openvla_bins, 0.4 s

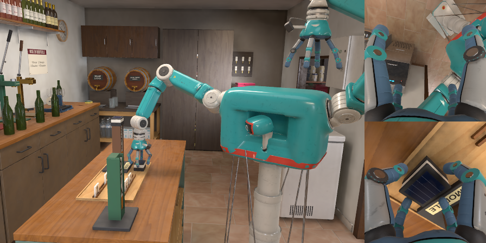R -225 214 1555, -2 98 20, -100 -3 6, 73, tips 0 -43 124, 44 0 123, 0 43 123, -43 0 123. L 393 -172 893, -2 98 20, -82 -13 56, 126, tips 0 73 123, 73 0 123, 0 -73 123, -73 0 123. Base. Camera 574, 2 -98 -20

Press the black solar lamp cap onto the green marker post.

128 136 130 128 128 128 119 128 133 128 124 128 128 128 124 128 132 128 128 128 128 128 128 128 128 255 128 128 128 128 128 128 128 128 128 128 128 128 128 128 128
